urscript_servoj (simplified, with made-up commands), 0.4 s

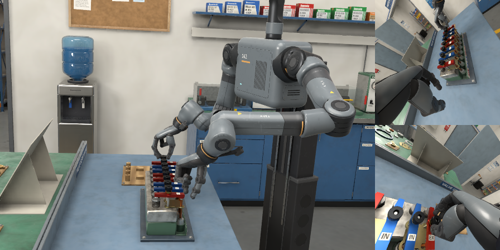R joints -6 22 -43 119 -25 -99 84, 417 -168 177, -1 -1 -100, 72 -70 0, 22, tips 15 28 123, 25 66 124, 6 67 124, -13 42 57. L joints 15 64 -24 103 90 -58 -60, 539 301 216, 17 4 -98, -25 97 0, 13, tips 16 -26 123, 25 -67 125, 6 -43 74, -13 -40 67. Torso joints 891. Base. Camera 1128 1417 719, -44 -87 -23, -89 45 5
right: servoj([-0.0985, 0.3780, -0.7506, 2.0751, -0.4395, -1.7205, 1.4710])
right: rq_move(195)
right: set_thumb([0.015, 0.028, 0.123])
right: set_index([0.025, 0.066, 0.124])
right: set_middle([0.006, 0.067, 0.124])
right: set_ring([-0.013, 0.042, 0.057])
left: servoj([0.2647, 1.1255, -0.4242, 1.7978, 1.5714, -1.0105, -1.0505])
left: rq_move(222)
left: set_thumb([0.016, -0.026, 0.123])
left: set_index([0.025, -0.067, 0.125])
left: set_middle([0.006, -0.043, 0.074])
left: set_ring([-0.013, -0.040, 0.067])
set_torso([0.891])
set_base([0.000, 0.000, 0.0000])

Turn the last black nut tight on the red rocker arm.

right: servoj([-0.1400, 0.8038, -0.7322, 2.2672, -0.0684, -1.1850, 0.9951])
right: rq_move(201)
right: set_thumb([0.015, 0.030, 0.123])
right: set_middle([0.006, 0.066, 0.124])
right: set_ring([-0.013, 0.042, 0.056])
left: servoj([0.2653, 1.1261, -0.4235, 1.7978, 1.5721, -1.0115, -1.0502])
left: rq_move(221)
left: set_ring([-0.013, -0.040, 0.066])
set_base([0.000, 0.000, 0.0001])
